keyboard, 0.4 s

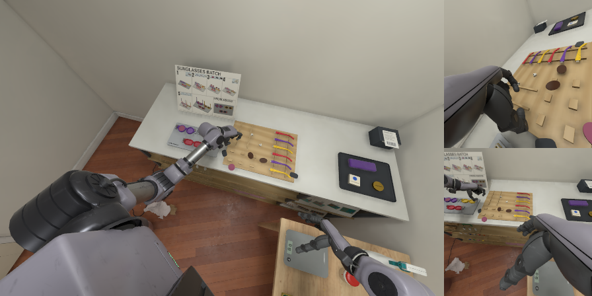R 268 583 -41, -57 82 -3, 44 34 83, 96, tips 15 -12 123, 26 105 124, 5 106 125, -16 106 122, -40 102 103. L 67 797 413, 21 98 -5, -83 15 -54, 22, tips 15 -21 108, 23 -72 110, 5 -43 74, -11 -40 66, -27 -37 60. Base. Head 46 65. Camera 1727, 0 91 42, 100 0 0

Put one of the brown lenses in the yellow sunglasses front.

L> d90 f32 s40 e6 l3
